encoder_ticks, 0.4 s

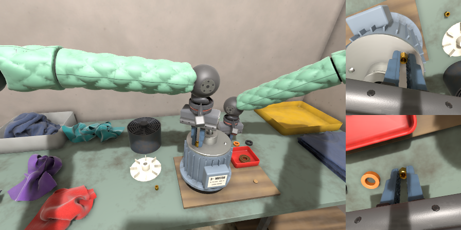R joints -42 122 14 110 104 -52 45, 668 -523 17, 0 0 -100, 24 97 0, 12. L joints 106 2 -94 107 104 -82 59, 526 -270 210, 0 0 -100, 69 72 0, 12. Torso joints 623. Camera 148 -39 567, 81 -31 -50, -36 -93 0
1572,3440,2203,3302,3233,1454,2563,12,3256,2076,979,3266,3229,1114,2721,12,623

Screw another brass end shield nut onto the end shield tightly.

1573,3440,2203,3302,3233,1454,2563,0,3213,2078,1017,3266,3200,1069,2149,0,623
